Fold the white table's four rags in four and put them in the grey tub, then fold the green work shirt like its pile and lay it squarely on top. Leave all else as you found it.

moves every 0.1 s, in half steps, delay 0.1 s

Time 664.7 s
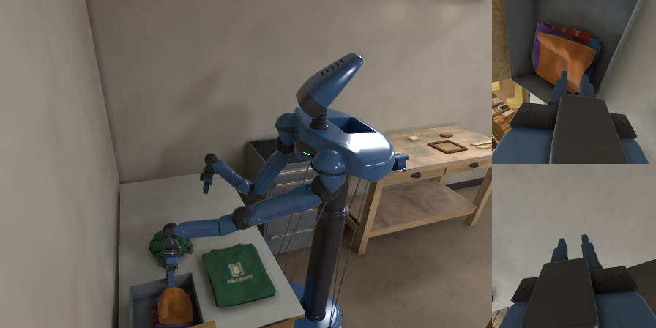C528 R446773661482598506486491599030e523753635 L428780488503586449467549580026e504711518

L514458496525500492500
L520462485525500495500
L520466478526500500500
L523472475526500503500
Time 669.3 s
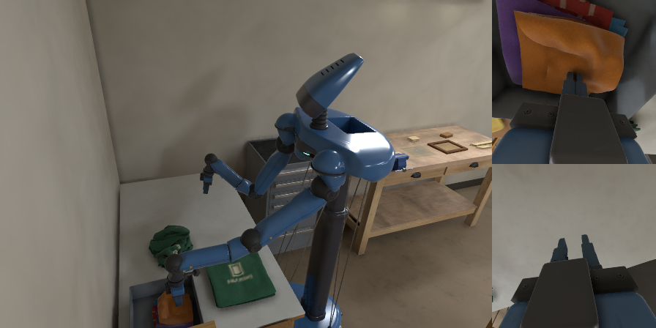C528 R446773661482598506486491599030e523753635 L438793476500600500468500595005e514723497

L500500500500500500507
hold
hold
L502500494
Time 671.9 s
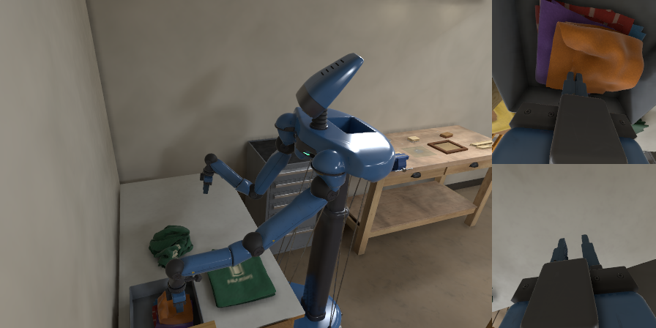C528 R446773661482598506486491599030e523753635 L442789465500600500468500595004e516723492

L502498494500500500532
L500498500
hold
hold
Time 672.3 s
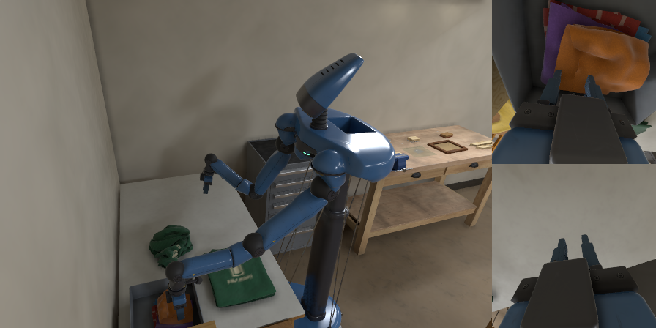C528 R446773661482598506486491599030e523753635 L442789462500600500468500595050e516723491

hold
L500510500
L500518500
L500522500499500502500
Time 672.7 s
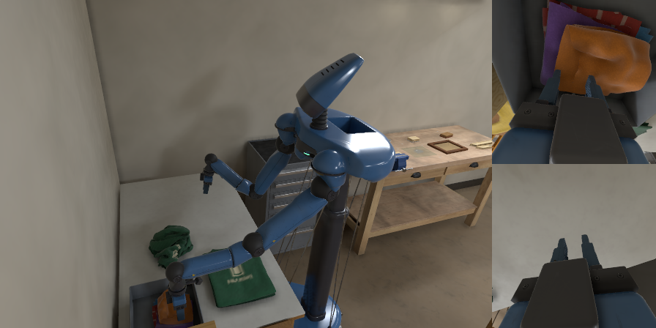C528 R446773661482598506486491599030e523753635 L442791462500600500468500595050e516722491

L500520500
L502512501
L500502500
hold
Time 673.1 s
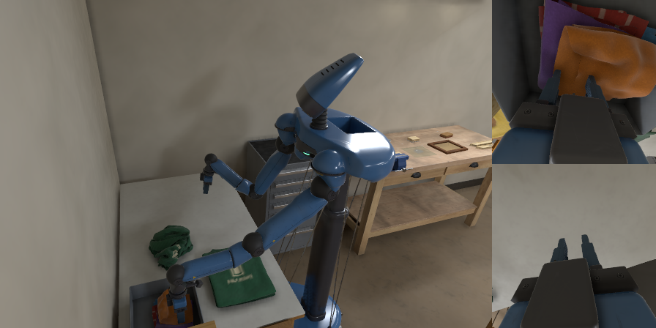C528 R446773661482598506486491599030e523753635 L442794462500600500468500595050e516722491

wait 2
L500500500
L500502500
L500504500
L500504500
L500502500
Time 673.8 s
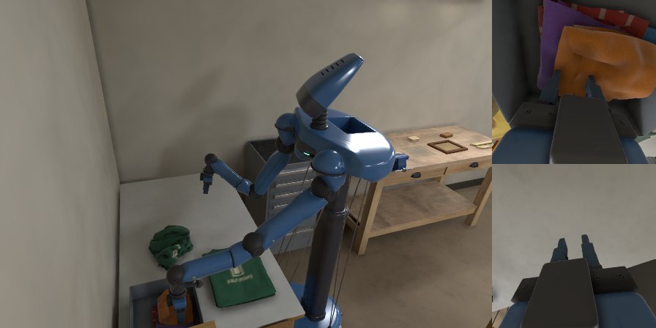C528 R446773661482598506486491599030e523753635 L442795462500600500468500595050e516722491

L500502500
hold
hold
L503500497498500499494
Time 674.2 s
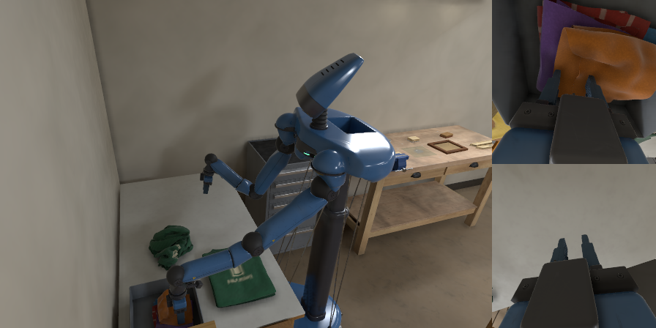C528 R446773661482598506486491599030e523753635 L442796462499600500468500595050e516722491

L505502491
L503502490
L503500490
L502500494500500500494
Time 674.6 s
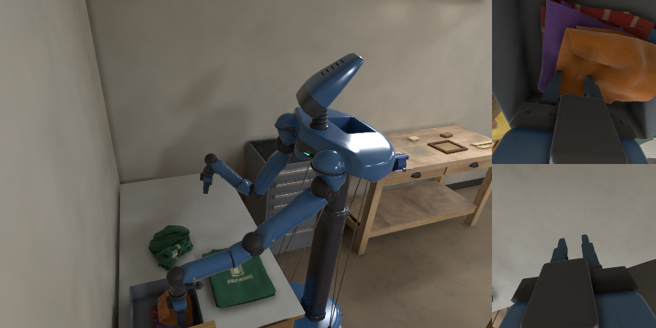C528 R446773661482598506486491599030e523753635 L443796461500600499468501595044e515721490

hold
L500500500500500500494
hold
L499500502500500500497
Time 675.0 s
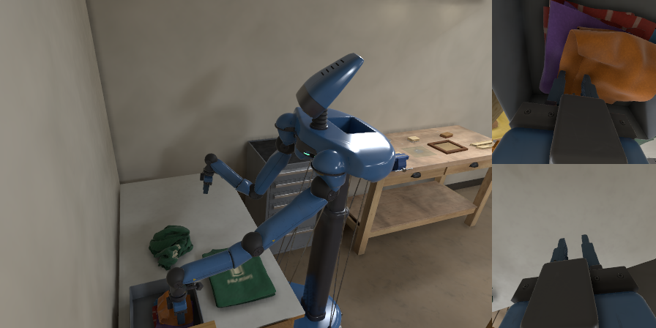C528 R446773661482598506486491599030e523753635 L443796460500600499468501595033e515721490

hold
hold
hold
L502500494500500500494
L503500490
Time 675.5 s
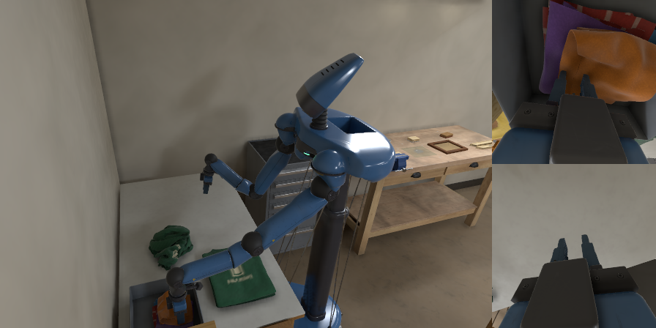C528 R446773661482598506486491599030e523753635 L443796460500600499468501595030e515720490

L504500488500500500494
L503500490
L502500494500500500494
hold
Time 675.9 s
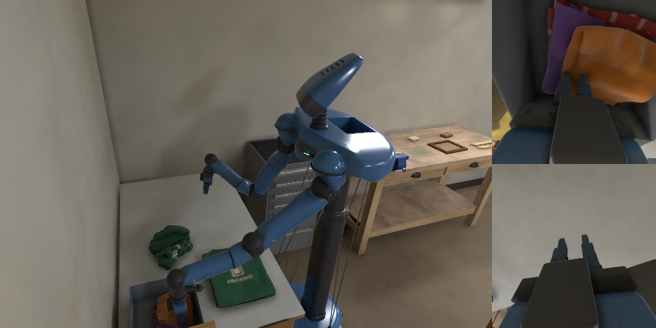C528 R446773661482598506486491599030e523753635 L443796458500600499468501595018e515720489

hold
hold
L500496500
L500474497
L500452497502500501500
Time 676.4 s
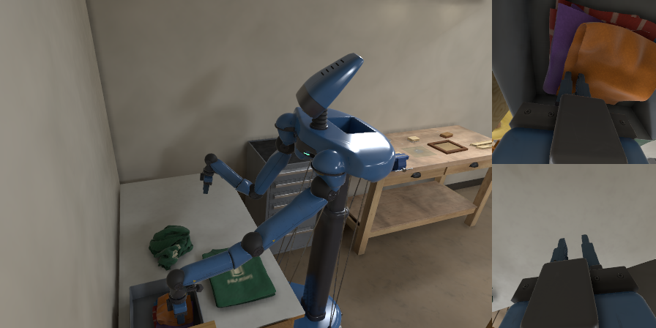C528 R446773661482598506486491599030e523753635 L443795458500600499468501595012e515720489

L501444498
L503446500
L502446501
L501448506
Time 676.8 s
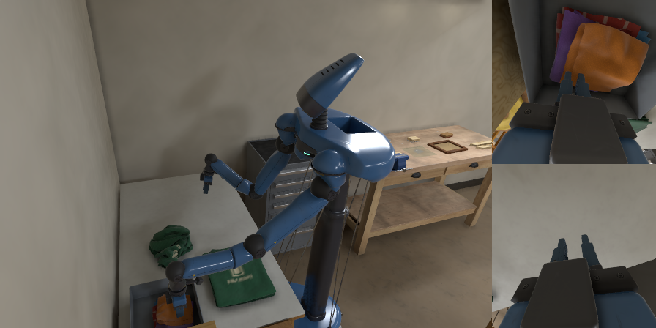C528 R446773661482598506486491599030e523753635 L443783458499600500468500595012e517723489

L498448512
L498450519
L497450526
L498452532
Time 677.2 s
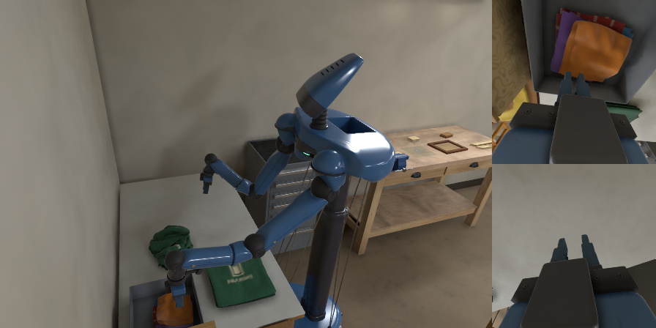C528 R446773661482598506486491599030e523753635 L443772461499600500468500595012e517723490

L498454537
L498458537
L500474523
L499490507
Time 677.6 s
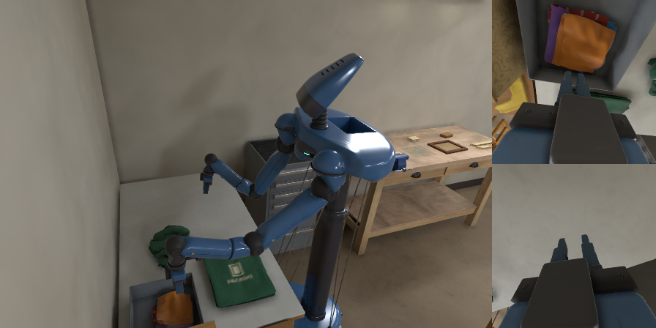C528 R446773661482598506486491599030e523753635 L442762468499600500468500595012e516723494

hold
hold
hold
R502490501e500488500 L500490500e500488500
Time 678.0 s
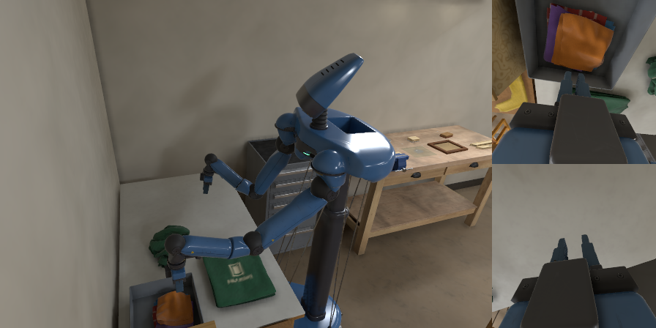C528 R446773661482598506486491599030e523753635 L442762468500600500468500595012e516723494

R502474501e500472500 L500474500e500472500
R500458500e500460500 L500458500e500460500
R501450498e497456500 L503450500e498456499
R501448498e497456500 L503448500e498456499
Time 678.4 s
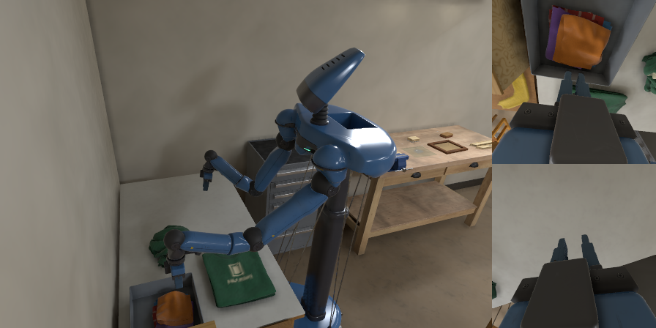C528 R446766661482598506486491599030e523748635 L442755468500600500468500595012e516718494

R500454500e497458500 L500454500e498458499
R500462500e500460500 L500462500e500460500
R500476500e506466499 L500476500e503466500
hold
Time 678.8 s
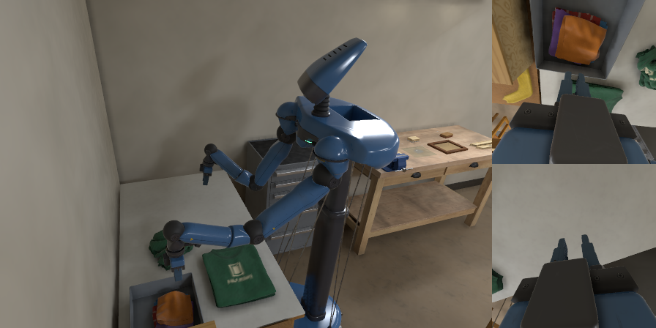C528 R446756661482598506486491599030e523739635 L442745468500600500468500595012e515708494

hold
R500500500
hold
hold
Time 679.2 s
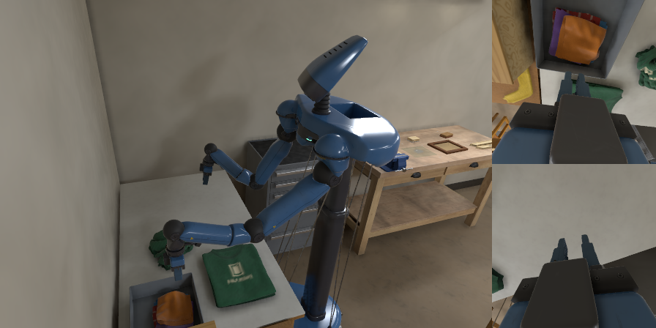C528 R446756661482598506486491599030e524737635 L442745468500600500468500595012e516706494

B500498500
B500492500
B500482500
B500472500
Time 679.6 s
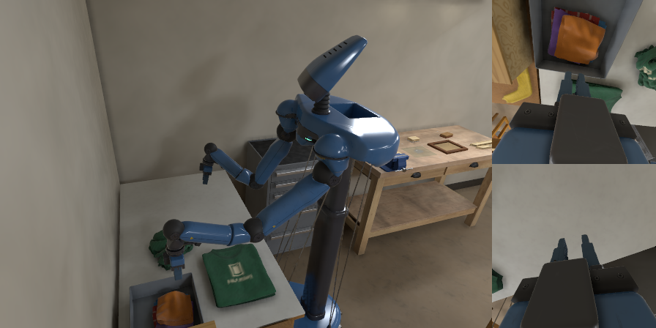C528 R446756663482598507486491599030e523737636 L442745470500600500468500595012e515706495

B500463500
B500456500
B501450500
B501446500
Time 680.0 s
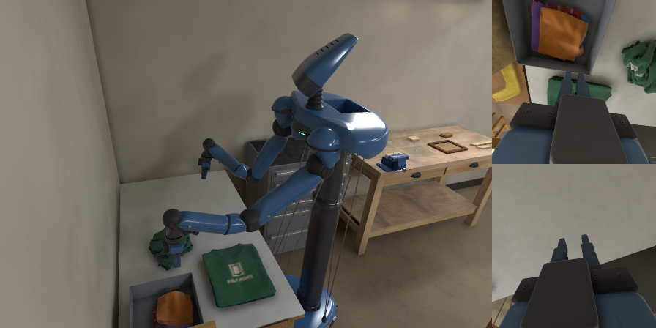C528 R441756680482598506486491599030e519737651 L438745487500600500468500595012e512706510

B500444500
L500500500 B500444501
B500444500
B500447500
